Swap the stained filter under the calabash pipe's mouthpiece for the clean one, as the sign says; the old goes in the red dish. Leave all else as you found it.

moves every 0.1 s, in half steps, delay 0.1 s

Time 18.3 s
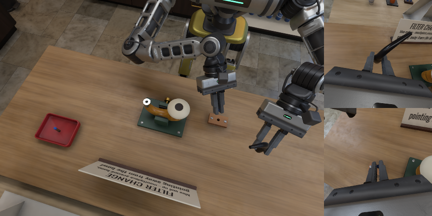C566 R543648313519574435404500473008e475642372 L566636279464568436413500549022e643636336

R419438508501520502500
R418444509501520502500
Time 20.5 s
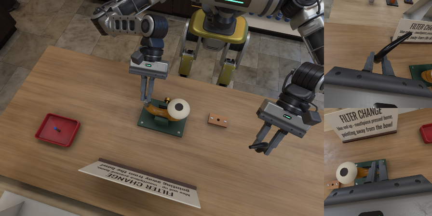C566 R485642320486574434402500521008e445634399 L566636279464568436413500549022e643636336

hold
hold
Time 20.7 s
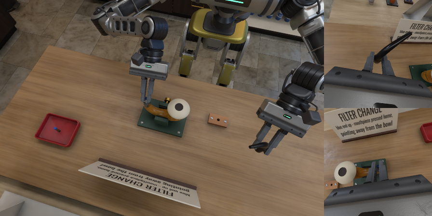C566 R485643320486574434402500521008e445635400 L566636279464568436413500549022e643636336

R500502500
R500504500
R500510500
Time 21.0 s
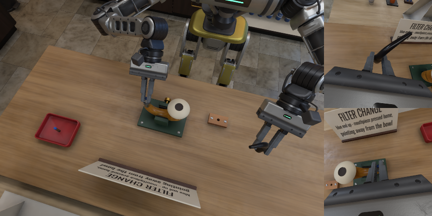C566 R485643320486574434402500521008e445635400 L566636279464568436413500549022e643636336

R500518500
R500524500
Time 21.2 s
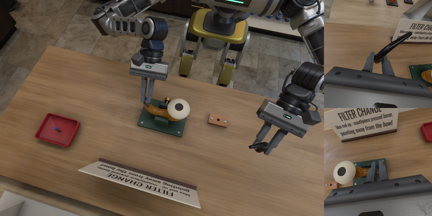C566 R485644320486573434402500521008e445635400 L566636279464568436413500549022e643636336

R500524500
R499516498
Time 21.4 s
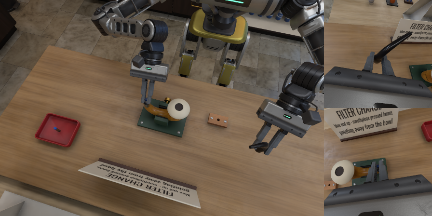C566 R485646320486573434402500521008e445636401 L566636279464568436413500549022e643636336

hold
hold
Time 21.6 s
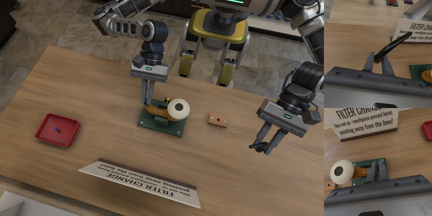C566 R485646320486573433402500521008e445636401 L566636279464568436413500549022e643636336

R499506498
R499502498502500499516
R499500498
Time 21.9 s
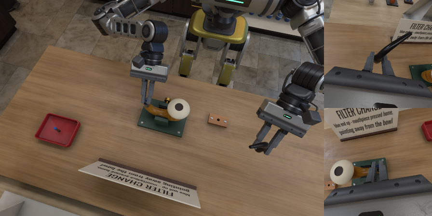C566 R485646320486573433402500521008e445636401 L566636279464568436413500549022e643636336

hold
hold
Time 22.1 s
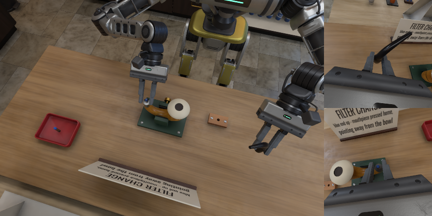C566 R485646320486574434402500521024e445636401 L566636279464568436413500549022e643636336

R501498502 L498500501
R502488508 L486500507500502500500
R499476516500502500516 L468498516500504500500
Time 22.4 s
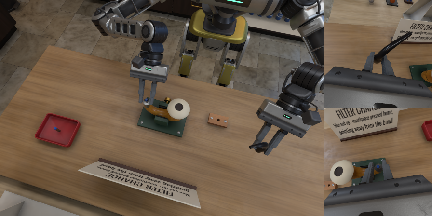C566 R485646320486574434402500521024e445636401 L566636279464568436413500549022e643636336

R482466531500506500500 L441496529500510500500
R459464544500510500500 L418496542500516500500
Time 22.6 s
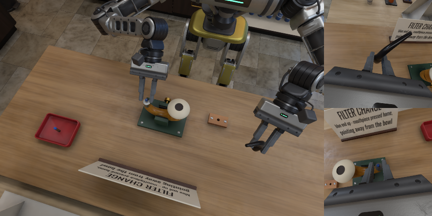C566 R485643321486574434402500521024e445635401 L563636280463568437414500550022e641636335

R434474548500516500500 L404498550500518500500
R417486545500520500500 L402496550500516500500
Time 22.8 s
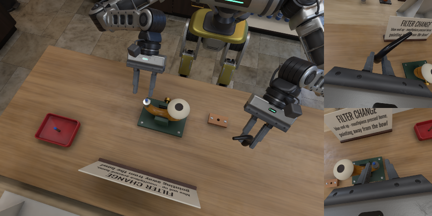C566 R481639326483573434403500525040e442633405 L554635284459568439417500555022e636636333

R410494544502522499500 L402496550500518500500
R410496544502522499500 L402496550500518500500
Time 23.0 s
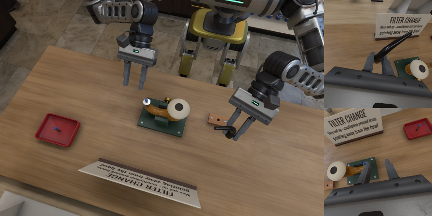C566 R472638331479573436405500532040e439630413 L543635290456568442420500560022e628635332

R413496545500522500500 L402496550500518500500
R420494542500520500500 L402496550500518500500
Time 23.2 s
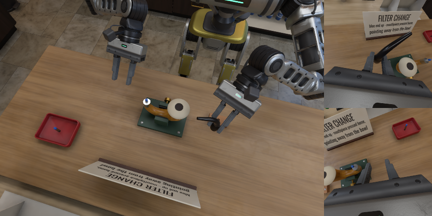C566 R465637335475574437407500538040e437628421 L535635294453568444424500565022e621635331

R441496529501514502500 L402494550498518501500
R464498518501508502500 L402496550501518502500
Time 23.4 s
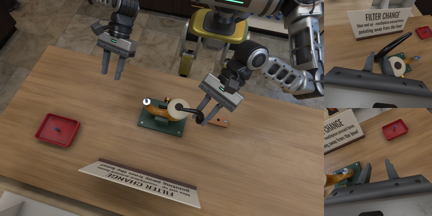C566 R454637341469574440411501546040e436624430 L522634301449568448429500571022e612633330

R484500508500504500500 L403496552501518502500
R495498503 L403496552500518500500
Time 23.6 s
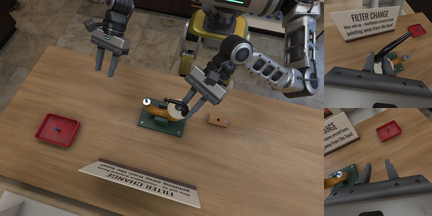C566 R450637343467574441413500549040e435622434 L511634306445568452434500575022e604632331

L403496552500518500500
R500500500 L406498549500518500500
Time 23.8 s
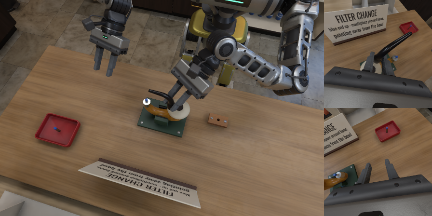C566 R449636343467574441413500550040e435622434 L503633311443568455438500578022e596630332

L427514538498514501500
L452530526499508503500
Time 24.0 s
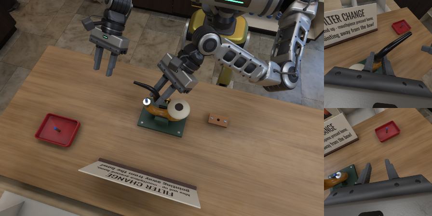C566 R449636343466574441413500550040e435622434 L490633318439569460445500583022e588628335

L478534513501504502500
L493524504
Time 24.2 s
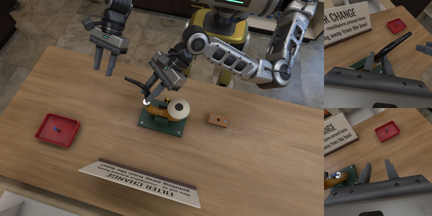C566 R449636343466574441413500550040e435622434 L485636321438568461448500585022e584629337

L500512500
hold
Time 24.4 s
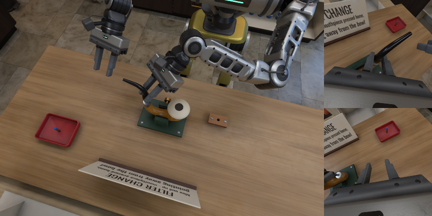C566 R449636343466574441413500550040e435622434 L484639321437568462448500585022e584631337

hold
hold
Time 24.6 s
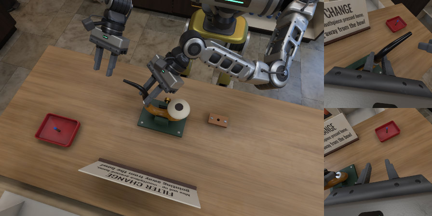C566 R449636343466574441413500550040e435622434 L484640321437568462448500585022e584631337

L500502500
L500506500
L500512500
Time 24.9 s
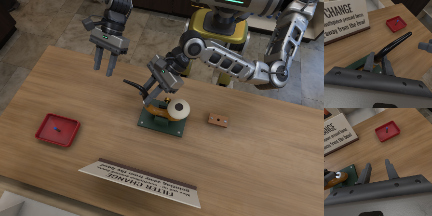C566 R449636343466574441413500550040e435622434 L484640321437568462448500585022e584631337

L500518500
L500524500e502520504
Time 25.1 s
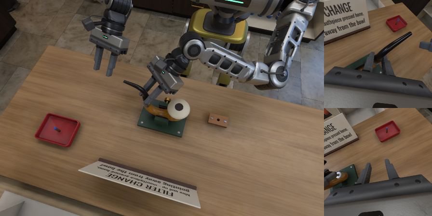C566 R449636343466574441413500550040e435622434 L484641321437568462448500585022e584632337

L500528500
L500526500
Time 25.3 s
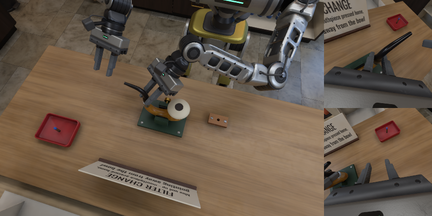C566 R449636343466574441413500550040e435622434 L484644321437568462448500585022e585634337

L502520499
L502524499
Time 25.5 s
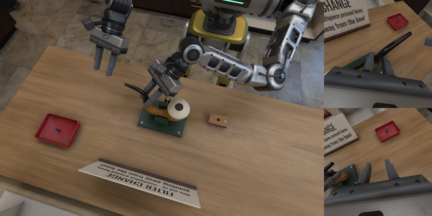C566 R449636343466574441413500550040e435622434 L484645321437567462448500585022e585635338

L502524499
L500516500
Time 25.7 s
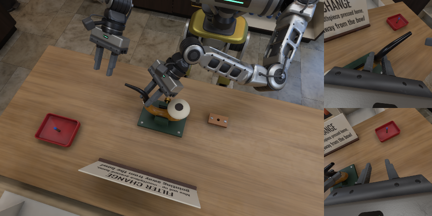C566 R449636343466574441413500550040e435622434 L484645321436567461448500585022e585636338

L500508500
L500502500
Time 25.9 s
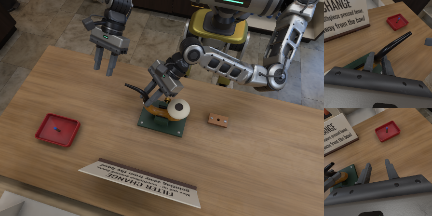C566 R449636343466574441413500550040e435622434 L484645321436567462448500586022e585636338

L500498500
hold
hold
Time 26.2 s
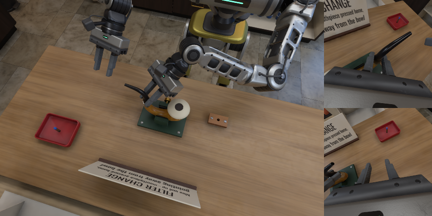C566 R449636343466574441413500550040e435623434 L484645321437568462448500586022e585635338

hold
L500500500501500497522
hold
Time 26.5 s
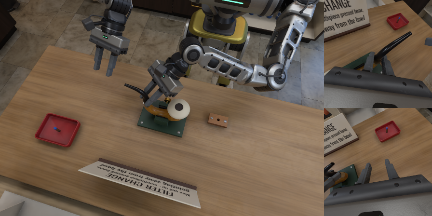C566 R449636343466574441413500550040e435623434 L484645321437568462448500586024e585635338

L500502500
L500502500500500500500
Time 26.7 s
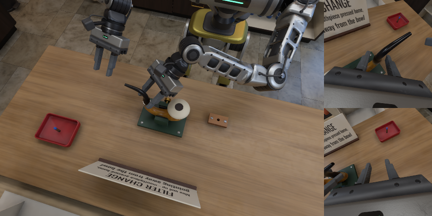C566 R449636343466574441413500550040e435622434 L484645321437568462448500586044e585635338

L503500501
L512492505
L521480512500500500516
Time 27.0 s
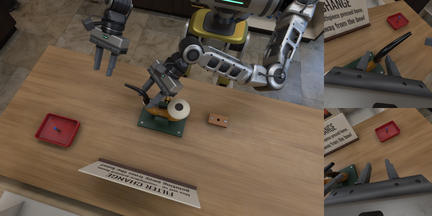C566 R449636343467574441413500550040e435623434 L484645321437568462448500586044e585635338

L536458523
L549440532
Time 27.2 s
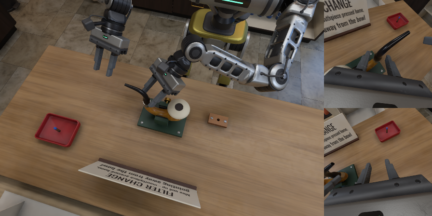C566 R449636343467574441413500550040e435622434 L486643322437568462448500586049e586635337

L554432533
L552434532
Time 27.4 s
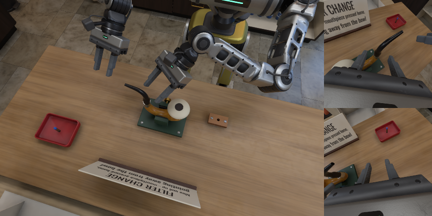C566 R449636343467574441413500550040e435622434 L491637326437568462448500586060e589633335

L538448523
L525466514
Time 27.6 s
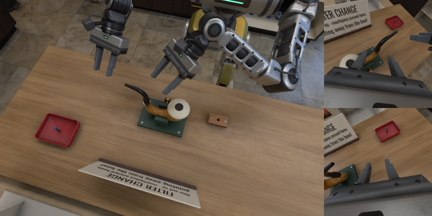C566 R449636343467574441413500550040e435622434 L497630329437568462448500586060e591630334

L512484505
hold
